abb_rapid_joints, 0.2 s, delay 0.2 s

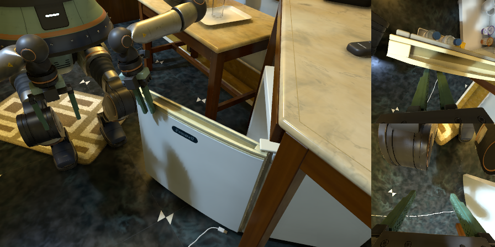R joints 19 19 -54 122 29 -115 65, 274 -78 193, 0 0 -100, 0 100 0, 80. L joints 52 39 -84 119 42 -95 30, 359 167 193, 21 17 -96, 71 65 27, 16. Torso joints 16. Camera 941 -74 702, -62 41 -67, 53 85 2
T_ROB_R: MoveAbsJ [18.7,19.1,-53.6,122.1,29.3,-115.2,64.7], vmax, fine, tool0;
T_ROB_R: g_MoveTo 80.0;
T_ROB_L: MoveAbsJ [51.8,39.5,-83.7,119.2,41.9,-95.5,30.3], vmax, fine, tool0;
T_ROB_L: g_MoveTo 15.9;
Set_torso [15.9];

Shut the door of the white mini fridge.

T_ROB_L: MoveAbsJ [47.8,59.4,-84.4,129.4,37.2,-87.2,25.9], vmax, fine, tool0;
